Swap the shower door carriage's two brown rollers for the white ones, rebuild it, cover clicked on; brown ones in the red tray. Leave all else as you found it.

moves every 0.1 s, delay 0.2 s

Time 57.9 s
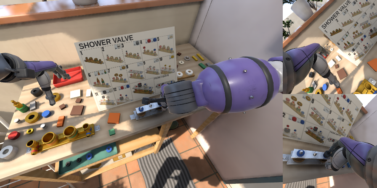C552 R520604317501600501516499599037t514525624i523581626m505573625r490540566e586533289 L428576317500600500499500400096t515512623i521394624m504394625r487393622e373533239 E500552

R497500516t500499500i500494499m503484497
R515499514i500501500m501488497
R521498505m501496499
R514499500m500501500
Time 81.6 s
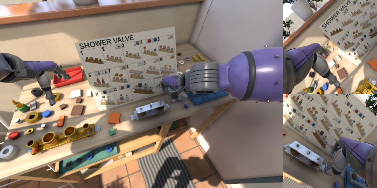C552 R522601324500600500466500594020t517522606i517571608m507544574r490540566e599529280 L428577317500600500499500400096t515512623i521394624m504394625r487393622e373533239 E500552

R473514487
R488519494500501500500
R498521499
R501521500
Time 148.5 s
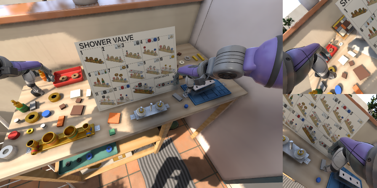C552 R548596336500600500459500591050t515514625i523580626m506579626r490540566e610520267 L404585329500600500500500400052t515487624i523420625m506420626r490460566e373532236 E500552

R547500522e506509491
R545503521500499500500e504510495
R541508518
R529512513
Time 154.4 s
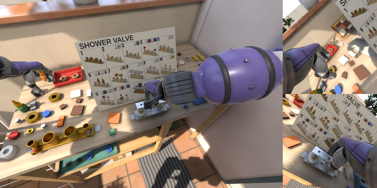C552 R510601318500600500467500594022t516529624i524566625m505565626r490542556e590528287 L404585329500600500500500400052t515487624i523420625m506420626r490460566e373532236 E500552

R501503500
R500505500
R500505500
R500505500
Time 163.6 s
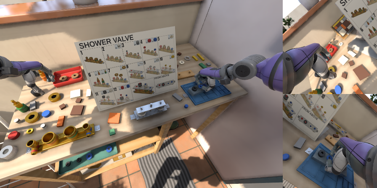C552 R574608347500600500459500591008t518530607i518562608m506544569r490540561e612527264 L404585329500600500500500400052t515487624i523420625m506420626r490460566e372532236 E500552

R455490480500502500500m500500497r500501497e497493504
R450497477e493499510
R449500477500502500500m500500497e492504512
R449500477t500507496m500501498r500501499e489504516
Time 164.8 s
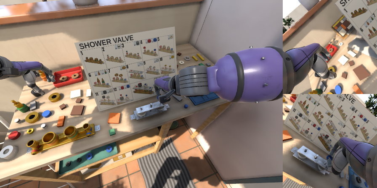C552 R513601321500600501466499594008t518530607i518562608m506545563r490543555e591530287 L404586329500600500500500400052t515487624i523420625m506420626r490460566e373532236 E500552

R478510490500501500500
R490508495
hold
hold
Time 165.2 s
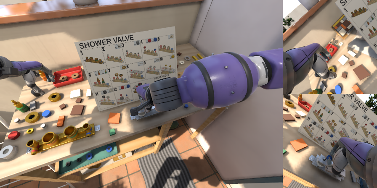C552 R500604314501600501467500594008t518530607i518562608m506545563r490543555e581534292 L404585329500600500500500400052t515487624i523420625m506420626r490460566e373532236 E500552

R500500500
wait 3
R500501501
R499501501
R499502501
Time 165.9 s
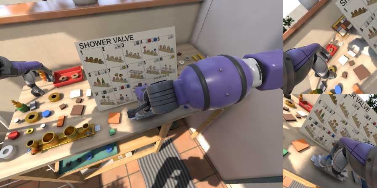C552 R499604315500600501467500594008t518530607i518562608m506545563r490543555e581534292 L404585329500600500500500400052t515487624i523420625m506420626r490460566e373532236 E500552

R499504501
R500505500
R500505500
R500500500
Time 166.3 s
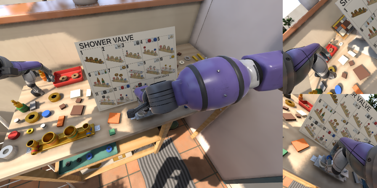C552 R499606315500600501467499594008t518530607i518562608m506545563r490543555e580535293 L404585329500600500500500400052t515487624i523420625m506420626r490460566e372532236 E500552

hold
hold
hold
hold
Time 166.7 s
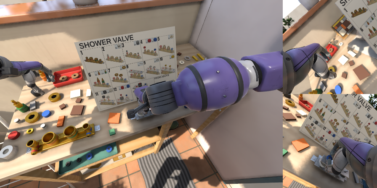C552 R499605315500600501467500594008t518530607i518562608m506545563r490543555e580535293 L404585329500600500500500400052t515487624i523420625m506420626r490460566e373532236 E500552

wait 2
R499500500
R499501499
hold
R500501499
R502501499
R502501500
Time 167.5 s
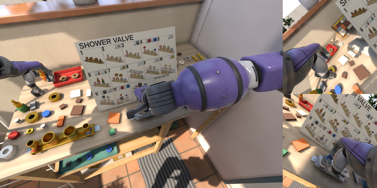C552 R499606315500600501467499594008t518530607i518562608m506545563r490543555e580535293 L404585329500600500500500400052t515487624i523420625m506420626r490460566e372532236 E500552

R502501502
hold
R500501502
R499501503
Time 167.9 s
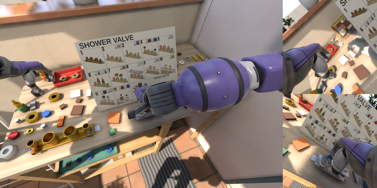C552 R500606315500600501467500594008t518530607i518562608m506545563r490543555e581536292 L404585329500600500500500400052t515487624i523420625m506420626r490460566e373532236 E500552

R498501502
R498501501
R498501500
hold
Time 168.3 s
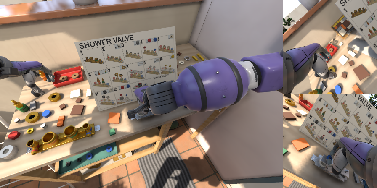C552 R499606315501600500467500594008t518530607i518561608m506545563r490543555e580536293 L404585329500600500500500400052t515487624i523420625m506420626r490460566e372532236 E500552

R499500500
R500500500
hold
hold
R500501500
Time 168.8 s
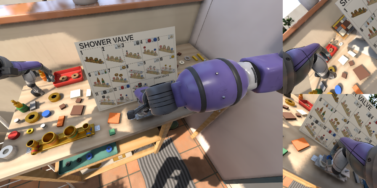C552 R499606315500600501467500594008t518530607i518562608m506545563r490543555e580536292 L404585329500600500500500400052t515487624i523420625m506420626r490460566e372532236 E500552

hold
R500502501
R500504501
R500505500
R500504500
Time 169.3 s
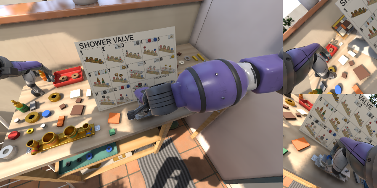C552 R499607315500600501467500594008t518530607i518562608m506545563r490543555e580537292 L404585329500600500500500400052t515487624i523420625m506420626r490460566e372532236 E500552

R500504500
R500504500
R500503500
R500502500
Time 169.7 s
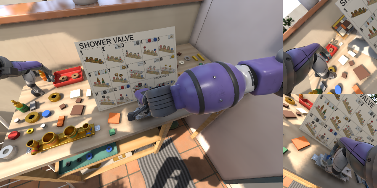C552 R499609315500600501467500594008t518530607i518562608m506545563r490543555e580538292 L404585329500600500500500400052t515487624i523420625m506420626r490460566e373532236 E500552

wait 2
Rt500503498i501496498
Rt500500501i500499500
Rt500499500i500501500
R500499501t500498500i500502500
R500490500t500497500i500503500
R503479501t499495500i499506500m500499502r500499502
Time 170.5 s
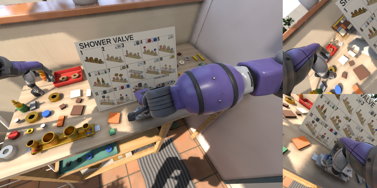C552 R499609315500600501467500594009t518529607i518562608m506545563r490543555e580538292 L404585329500600500500500400052t515487624i523420625m506420626r490460566e373532236 E500552

R515478507t499497500m500499506r500499505e517481494
R529483514500499500500r500499505e529481486
R540491518m500500506r500499505e537484479
R546497520499498501500m500500506r500499505
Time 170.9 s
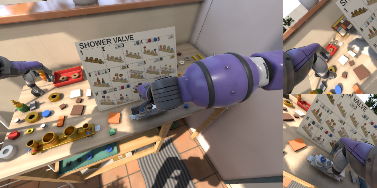C552 R506601318501600501466499594016t517525607i517568608m506544568r490542560e587532289 L404585329500600500500500400052t515487624i523420625m506420626r490460566e373532236 E500552

R548499522i500500499r500499505
R548499523500499500500m500500503
R549500523500498500500e526491474
R549501522m500500501
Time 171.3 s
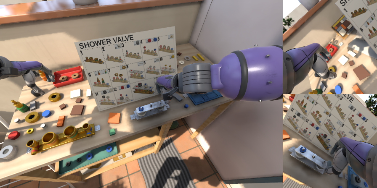C552 R526600327500600500464500593016t517525607i517568608m506544573r490540565e602528277 L404585329500600500500500400052t515487624i523420625m506420626r490460566e372532236 E500552

R548500522500499500500
R547500521500499500500
R549500522500498500500
R548500522e508493488
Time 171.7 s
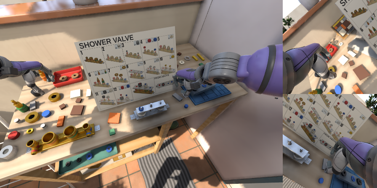C552 R547600336499600500462500593016t517525607i517568607m506544574r490541566e610525267 L404585329500600500500500400052t515487624i523420625m506420626r490460566e372532236 E500552

R548499522500499499500
R547501522500498499500
R547506521
R542511519500499500500
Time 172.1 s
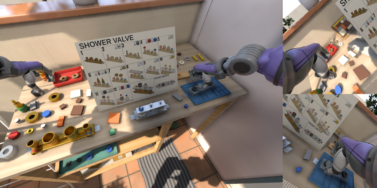C552 R569601346500600500460500592016t517525607i517568607m506544574r490541566e613524264 L404585329500600500500500400052t515487624i523420625m506420626r490460566e373532236 E500552

R529516513500499500500
R515519507
R505514503501499499500
hold
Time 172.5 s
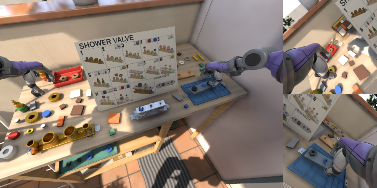C552 R582607351499600499459500591016t517525607i517568607m506544574r490541566e612529265 L404585329500600500500500400052t515487624i523420625m506420626r490460566e372532236 E500552

R500500500
hold
hold
hold
hold
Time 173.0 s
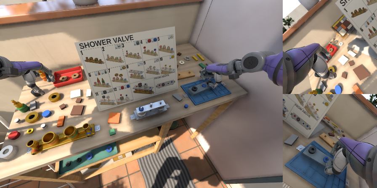C552 R582608352500600500458500591016t517525607i517568607m506544574r490541566e612530265 L404585329500600500500500400052t515487624i523420625m506420626r490460566e373532236 E500552

R499506499
R498512498
R498514498e497502505
R499511500
R500505500
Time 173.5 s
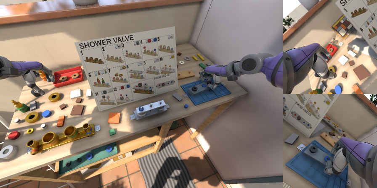C552 R581611351500600500458500591016t517525607i517568607m506544574r490541566e611531266 L404585329500600500500500400052t515487624i523420625m506420626r490460566e373532236 E500552

R500502500
hold
hold
Rt500503499i500498500
